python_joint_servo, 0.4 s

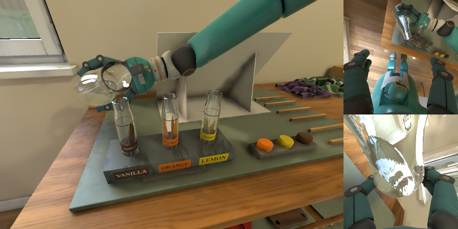R joints 86 50 -105 79 -145 -37 -112, 557 -17 159, 21 95 -23, 40 13 91, 70, tips 0 -47 145, 12 39 146, -12 41 147. L joints 121 32 -67 71 -69 107 -19, 440 -22 428, 1 0 -100, 0 -100 0, 126, tips 0 75 145, 12 -74 147, -12 -74 147. Torso joints 481. Base. Head -27 31. Camera 189 -41 278, 76 -39 -52, -45 -89 0
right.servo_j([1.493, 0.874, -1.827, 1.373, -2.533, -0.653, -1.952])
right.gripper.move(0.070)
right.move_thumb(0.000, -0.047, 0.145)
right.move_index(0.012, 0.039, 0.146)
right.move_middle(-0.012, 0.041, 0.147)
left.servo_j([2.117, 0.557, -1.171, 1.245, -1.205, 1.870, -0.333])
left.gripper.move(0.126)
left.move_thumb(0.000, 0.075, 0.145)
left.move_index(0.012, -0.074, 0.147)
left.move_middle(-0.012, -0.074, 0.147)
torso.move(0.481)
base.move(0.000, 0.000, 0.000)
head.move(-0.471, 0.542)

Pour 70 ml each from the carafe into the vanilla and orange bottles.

right.servo_j([1.468, 0.853, -1.786, 1.367, -2.525, -0.634, -2.011])
right.gripper.move(0.055)
right.move_thumb(0.000, -0.015, 0.139)
right.move_index(0.012, 0.016, 0.142)
right.move_middle(-0.012, 0.016, 0.142)
left.servo_j([2.115, 0.557, -1.171, 1.247, -1.205, 1.869, -0.332])
